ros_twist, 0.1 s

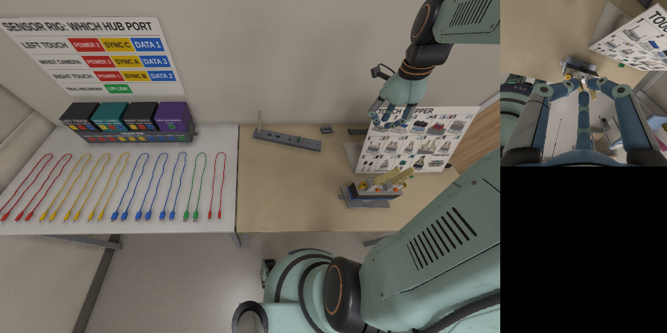R 428 -199 342, 0 -21 -98, -11 -97 21, 14, tips 0 -16 147, 13 8 147, -13 8 146. Base. Head 0 58. Camera 37 210 705, 53 0 -85, 0 -100 0

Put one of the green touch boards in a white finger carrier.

twist: {linear: {x: 0.159, y: 0.223, z: 0.002}, angular: {x: 0.06, y: 0.17, z: 0.80}}
gripper: {position: 0.015}
thumb: {thumb_x: 0.000, thumb_y: 0.000, thumb_z: 0.000}
index: {index_x: 0.000, index_y: 0.000, index_z: 0.000}
middle: {middle_x: 0.000, middle_y: 0.000, middle_z: 0.000}
cmd_vel: {linear: {x: 0.000, y: 0.000}, angular: {z: 0.00}}
head: {pan: 0.00, tilt: 0.00}
